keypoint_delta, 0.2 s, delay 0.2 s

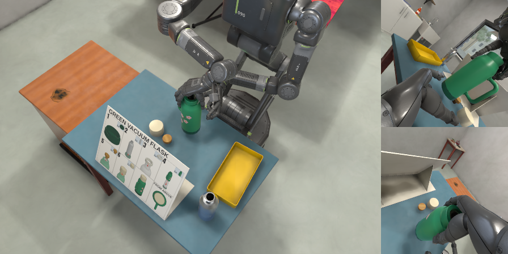R 23 964 679, 0 100 -5, -98 1 18, 75, tips 15 2 126, 21 91 126, 4 93 125, -13 88 122, -28 90 108. L 72 1099 764, -85 7 -52, -52 0 85, 96, tips 15 12 123, 24 -106 124, 6 -107 125, -10 -40 66, -22 -39 59. Base. Camera 1926, 2 86 51, 100 -2 0

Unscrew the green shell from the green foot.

R477487533473500480522499527t500540497i499473498m500489499r500494500 L491513495499492500499493500t500500500i500500500m500500500r500500500l500500500 B500500500
